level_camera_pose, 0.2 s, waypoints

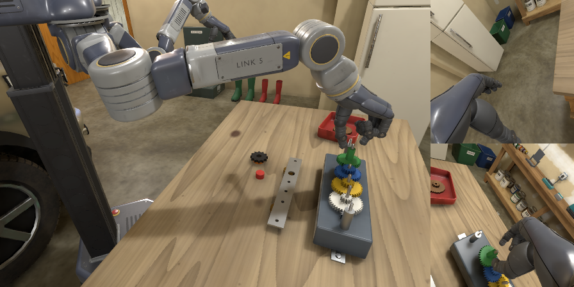R 274 292 450, 5 100 0, 99 -5 11, 16, tips 15 25 125, 15 68 125, 6 44 74, -10 40 66, -21 40 59. L 13 243 1108, 0 100 0, -95 0 -32, 96, tips 15 12 123, 21 -106 124, 4 -106 125, -13 -107 122, -28 -104 102. Base. Camera 429, -3 53 85, 100 5 0
R569573362505600500599495511016t500500500i500500500m500500500r500500500l500500500 L503561527500600500405500468096t500500500i500500500m500500500r500500500l500500500 B500500500

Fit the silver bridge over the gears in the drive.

R568572363505600500599495511015t500501500m500500501l500499501
